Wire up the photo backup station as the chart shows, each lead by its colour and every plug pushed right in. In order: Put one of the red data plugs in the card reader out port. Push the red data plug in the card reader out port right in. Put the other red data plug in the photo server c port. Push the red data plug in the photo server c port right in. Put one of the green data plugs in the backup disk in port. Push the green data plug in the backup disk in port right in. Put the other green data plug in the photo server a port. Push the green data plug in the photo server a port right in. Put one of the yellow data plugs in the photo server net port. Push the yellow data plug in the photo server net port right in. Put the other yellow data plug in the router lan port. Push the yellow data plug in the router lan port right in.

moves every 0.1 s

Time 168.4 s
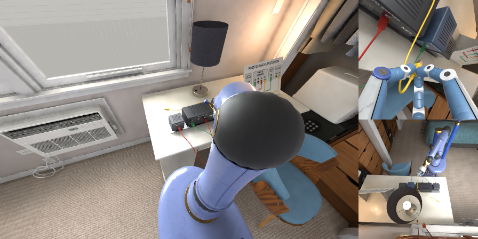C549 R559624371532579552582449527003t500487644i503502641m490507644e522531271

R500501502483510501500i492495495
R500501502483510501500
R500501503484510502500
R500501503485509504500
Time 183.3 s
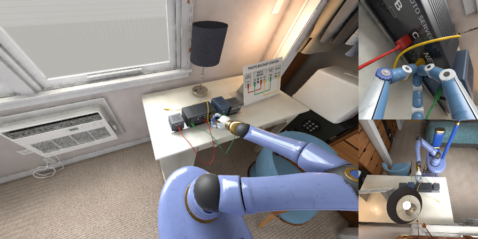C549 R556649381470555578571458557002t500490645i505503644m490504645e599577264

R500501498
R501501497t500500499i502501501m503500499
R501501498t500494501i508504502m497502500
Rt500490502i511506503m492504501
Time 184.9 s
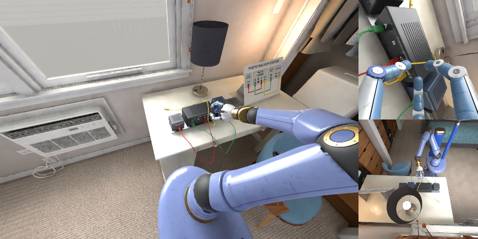C549 R546625377451556567553458574031t500476647i520512647m480512646e568543268

R462490524500480500500
R461492526500481500500
R460493526500481500500
R461493526500481500500
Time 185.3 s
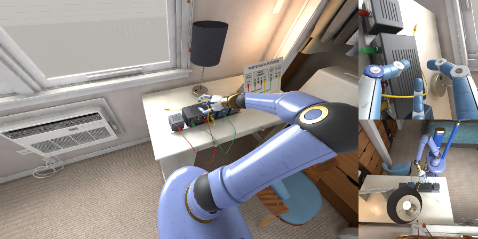C549 R531622386436556552533458585036t500474647i522513647m477513646e570546283

R461496527500482499500
R461500529500482499500
R461506530500483499500
R461511531500484499500
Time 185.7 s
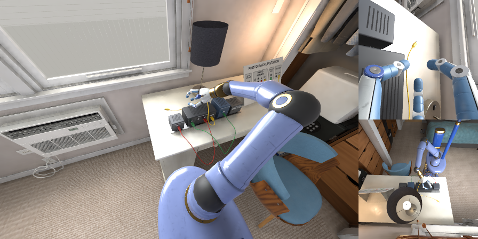C549 R511622399424557530505459591036t500474647i522513647m477513646e570553303

R460513532500485500500
R460515533500485500500
R461517533500486499500
R462520531500487499500
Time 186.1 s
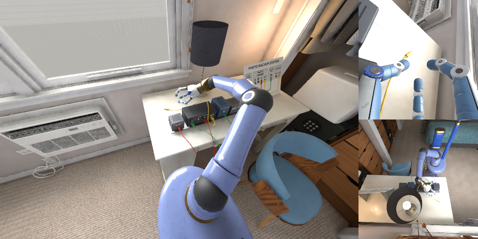C549 R494629412419558512484460590036t500474647i522513647m477513646e564568326

R469527523500490500500
R476534515501494500500
R486532507501498500500
R492526502
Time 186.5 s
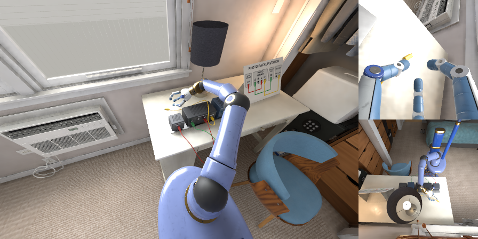C549 R485643417418558504476460588036t500474647i522513647m477513646e556581339

R497514500
hold
hold
hold
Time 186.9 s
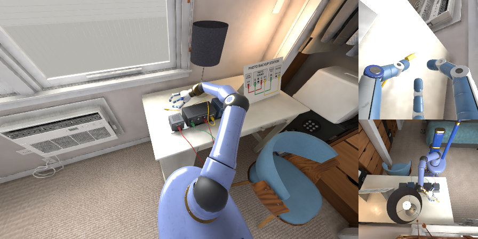C549 R485645418418558505477459588036t500474647i522513647m477513646e556583340

R500500500489508501500t500503500i498498500m502499500
R500500500477517502500t500505500i496497500m504498500
R501500500467524502500
R501499500460529502500t500502499i497498499m502498499
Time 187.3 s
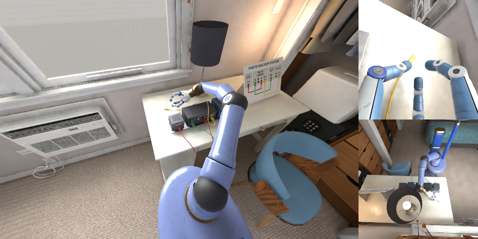C549 R485645418418558505503495600028t500478646i519511647m481512646e554581340

R500499500456532503500t500509496i488493494m511493495
R500500500456532503500t500501500i497499499m501499500
R500499500456532503500t500505498i493496497m507496497
R500499500456532503500t500496502i506503503m496503503
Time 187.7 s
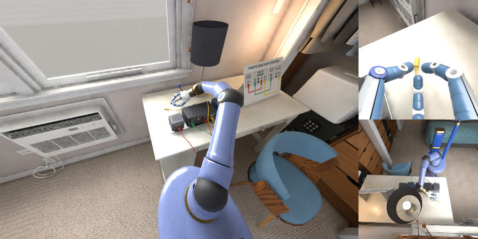C549 R485645417419558505540550577017t500482645i513508644m485508644e549578340

R500500500457531503500
R500500500458531503500t500496502
R500499500464526503500i502502501m498501501
R500499500472521502500
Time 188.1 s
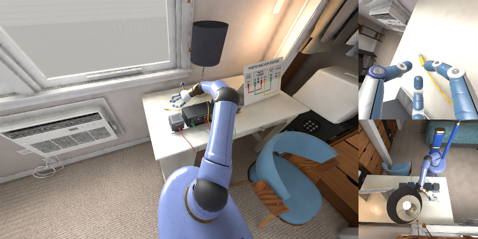C549 R485645418418557505558581507025t500479646i518510646m482510647e544576340

R500500500484512501500
hold
hold
hold
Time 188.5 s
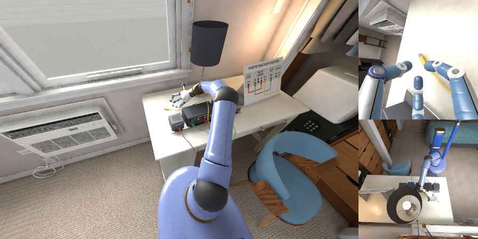C549 R485645418418557506557582496025t500479646i518510646m482510647e543575340

R493506499500500500500
R485514498
R479520497
R479522496
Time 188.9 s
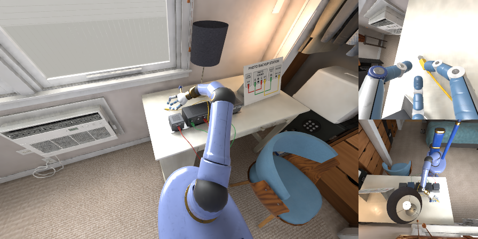C549 R478651416418557505557582496025t500479646i518510646m482510647e542577342

R483521497
R488518499
R493513500
R496509500
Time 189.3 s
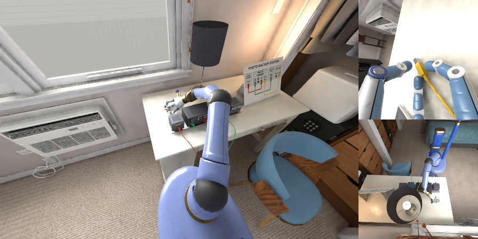C549 R474658416418557505557582496026t500479646i518510646m482510647e540581344

R498505500
hold
Ri501503501m499503501
Rm499504501
Rt500502500i499502501m501502501
R500502499t500504499i496500499m505500499
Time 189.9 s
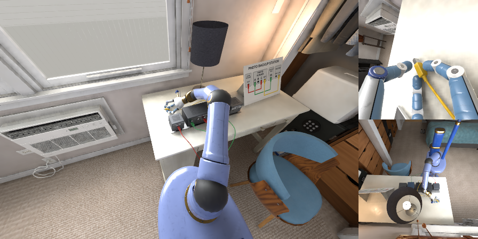C549 R473659416418557506557582496023t500479646i517508646m483508646e540581344

R501501498t500509496i489496495m511496495
Rt500513494i483493491m517492491
Rt500514493i482491490m518491489
hold
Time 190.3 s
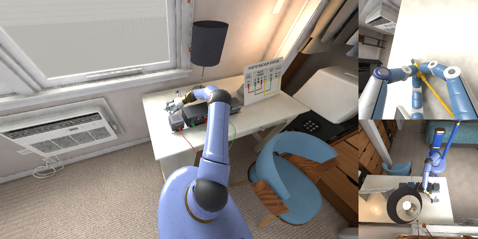C549 R474659416418557506557582496006t500491642i512504643m489503643e540581344

Rt500506497
Ri483494491
Ri483494490
Rm517494491
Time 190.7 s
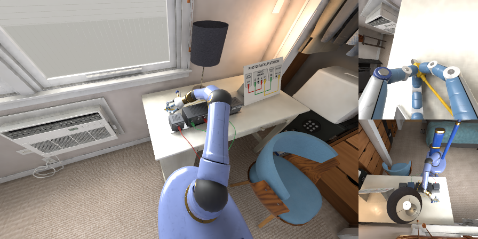C549 R474659416418557506557582496006t500491642i511504644m489503643e540581344

hold
R501498500i483495490
R502488500m517495490
R505476500500501500500e504486492
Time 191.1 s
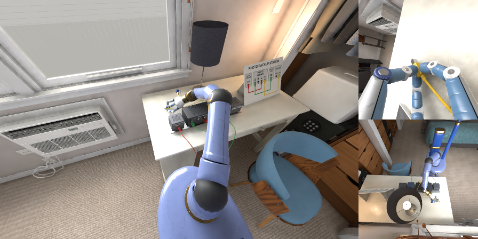C549 R474656416418557506557582496006t500491642i512504644m489503644e540580343

R515466501500506500500i482495490e509477486
R526462502500510500500t500505498e512470479
R533460501500512500500e513468475
R535462500500512500500
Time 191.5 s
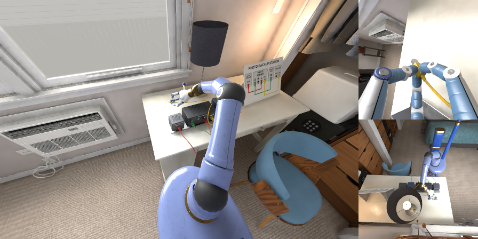C549 R484642417420558516556582489006t500491642i512504644m489503644e545568335

R538467495500512500500
R541473490500512500500
R544479485500512500500i481496489
R546484482500512500500m518495490
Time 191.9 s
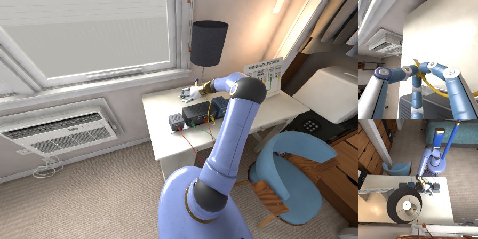C549 R501630413424558531554582479006t500491642i511504644m489503644e550555322

R546486480500511500500
R547487479499511500500m518496490
R546487479499511501500
R546487479500511501500
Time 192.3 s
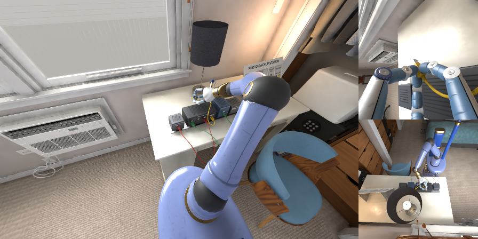C549 R524623404431557545548582469006t500491642i511504644m489504644e553547309

R546487479500511500500
R547487479499511500500
R546490481499511500500
R547494482500511500500
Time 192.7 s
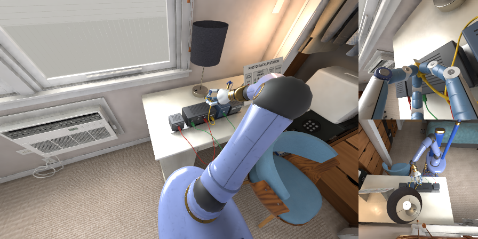C549 R545619396440557556542582461006t500491642i511504644m489504644e553542298

R548500484500512500500
R549506486500513500500t500504498i480496489
R550510488500513500500
R550511489500514499500m519496489e514503493
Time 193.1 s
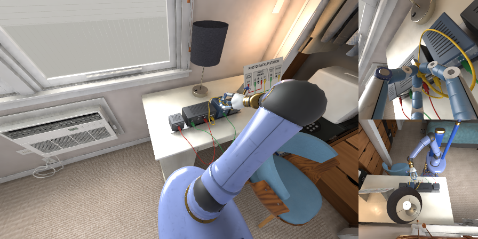C549 R566621391451557566534582454006t500491642i511504644m489504644e556541294

R550511489499514499500i480496488
R549510488500514500500
R550511489500514500500
R549512489500513499500
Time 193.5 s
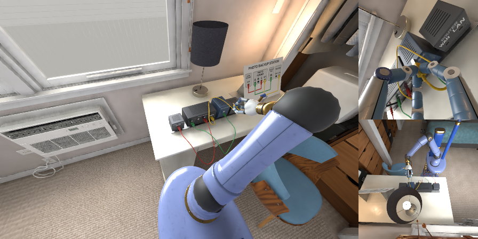C549 R588626387466557574524582448006t500491642i511504644m489504644e562544292

R548511489500513499500
R544510490500513499500
R527506494500508499500t500503498
R510502497
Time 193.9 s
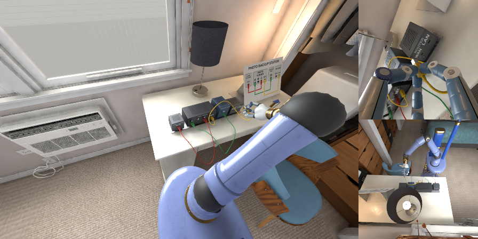C549 R604630384477558578517582445006t500491642i511504644m489504644e567546292

Ri479496488
hold
Rt500503499
hold
R499500501
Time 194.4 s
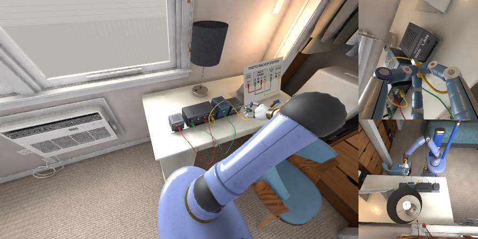C549 R604630384477558579517582445006t500491642i511504644m489504644e567546292

Ri479496487
hold
Rm520496488
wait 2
R510503499501503496500t500502499
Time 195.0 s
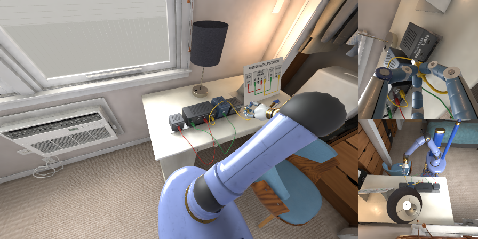C549 R603630384477558578517582445006t500491642i511504644m489504644e567546292

R519506498503504492500
R515507499504502488500
R507507502505499484500
R502507503505498482500
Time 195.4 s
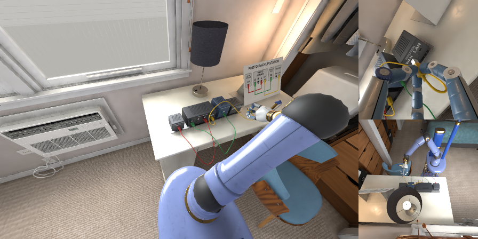C549 R609632384487556582527581448006t500491643i511504644m489504644e568547291

R501506503505498482500i478497487
R500506503505497481500
R500506504505497481500
R501506504505497481500e505503498
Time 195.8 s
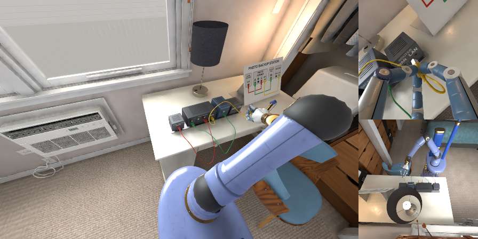C549 R610635386500551586553573457006t500491643i511505644m489504644e569547290

R501506504505497481500
R501506504505497481500
R500506504505497481500
R500507504505497481500m521496488
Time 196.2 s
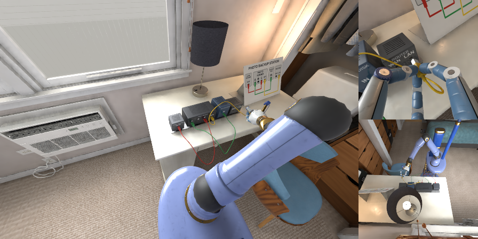C549 R611638387509543590572559465006t500491642i511505644m489504644e571548291

R501507504505497481500
R501507504505497481500t500501500
R501506504505497482500
R501506503505497482500m521497488
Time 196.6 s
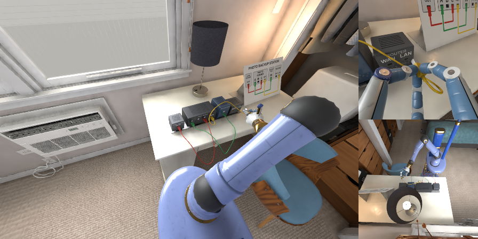C549 R611640389515533593587540472006t500491643i511505644m489504644e573552296

R501507503505497481500
R500507504505497481500
R501507504505497481500
R501506504505497481500
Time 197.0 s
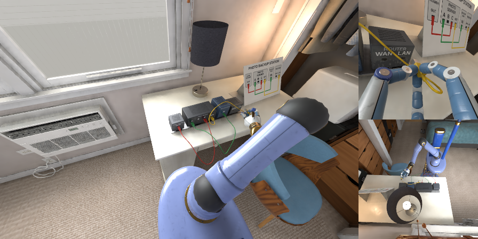C549 R611643391518522596596519478006t500491643i511505644m489504644e577558301

R501506504505497483500
R500506503504498486500
R500505503503499490500
R499505504502499494500e507510503
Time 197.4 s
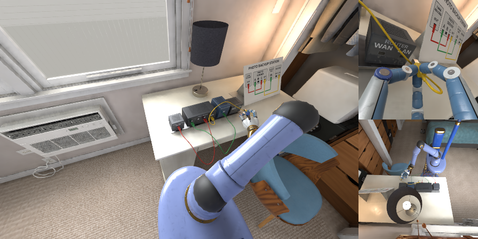C549 R612645392518512598598498482006t500491643i511505644m489504644e580564305

R499506506502499497500
R498507507
R496508508
R498505505
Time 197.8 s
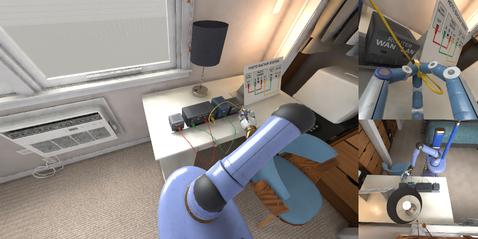C549 R611648395518509598598494483006t500491643i511505644m489504644e582567307

R499502502
hold
hold
R498504497499499499500
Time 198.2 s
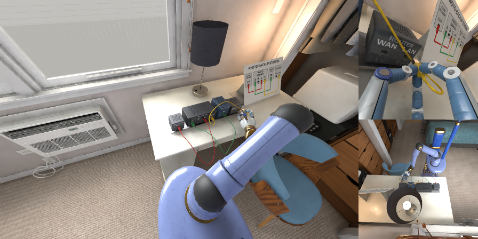C549 R611649396518509598598494483006t500491643i511505644m489504644e582568308

R495508495498498499500
R493508498t500501500
R492506503
R495503508500499500500m521498488
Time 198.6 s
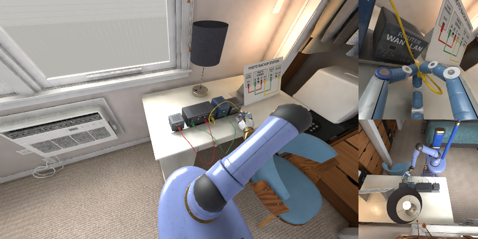C549 R608652395516510598599493485006t500491643i511505644m489504644e582569309

R499500510i478496486
R502498509
R502499506
R502499503
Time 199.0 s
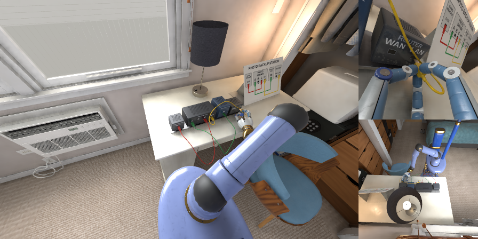C549 R608652399515510598599493485006t500491643i511505644m489504644e582570310

Rt500500499
hold
Ri478497487
hold
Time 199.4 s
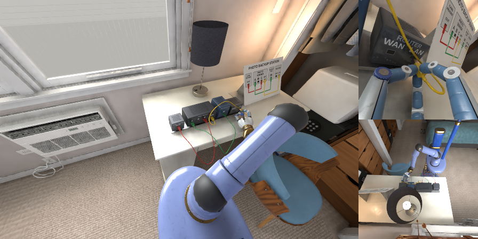C549 R608652399515510598599493485006t500490642i511505644m489504644e582570310

hold
Rt500500501
R500500499
hold
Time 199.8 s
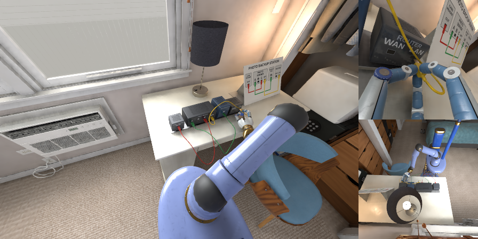C549 R608652399515510598599493485006t500490643i511505644m489504644e582570310

hold
hold
R500500503500499500500
R500501505500497500500
R500501505
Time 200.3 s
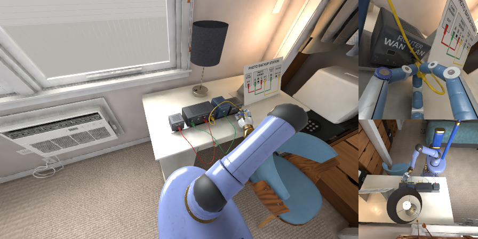C549 R608652400513510599599493488006t500490643i511505644m489504644e582571310

R499500504
R498499503
R499499502
R499500502
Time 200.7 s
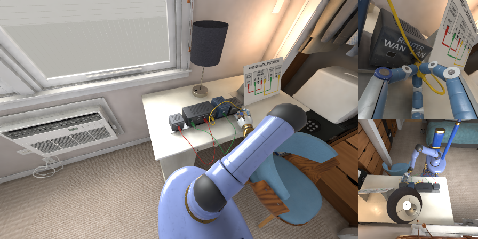C549 R608652401513510599599493488006t500490643i511505644m489504644e582571311

R499500503
hold
R499500502
R499500503
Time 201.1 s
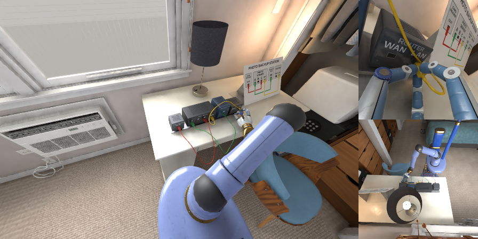C549 R608652402513510599599493488006t500490643i511505644m489504644e582571312

R499500503
hold
hold
R499500502t500507495i485492490m516493490
R499500504
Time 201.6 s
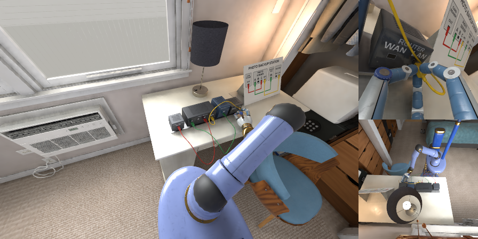C549 R607652402513510599599493488006t500491643i511505644m489504644e582571312

R499500505
R499500505
R498500505t500506497i484494491
hold
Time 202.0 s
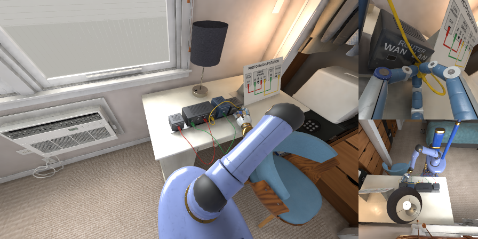C549 R607652403513510599599493488005t500492642i511504643m489504643e582571313

hold
R500500501t500509495i481491487m520492487
R500499500t500510494m519491487
R500499500t500503498i493497496m507497496
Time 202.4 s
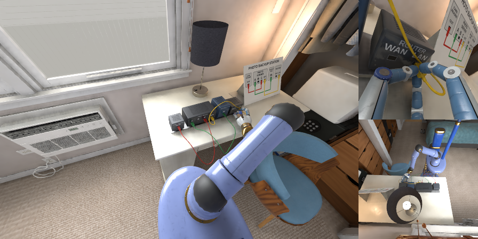C549 R607652403513510599599493488005t500492642i511504643m489503643e582571312

R501498499t500499500i501500500m500501500
R503498493499500504500t500498500i501501500m499501500
R506498487497501508500i501501500
R506498487495502513500t500499500
